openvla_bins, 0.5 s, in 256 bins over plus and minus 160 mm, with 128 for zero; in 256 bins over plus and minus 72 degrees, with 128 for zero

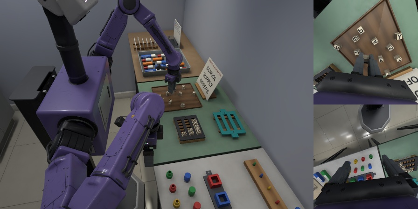R -27 157 682, -1 73 68, -3 -68 73, 94. L 89 -87 1164, -1 72 69, 56 -57 60, 17. Base. Camera 819, 1 -73 -69

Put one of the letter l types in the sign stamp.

128 128 128 128 128 128 255 177 185 68 127 163 161 30 128 128 128
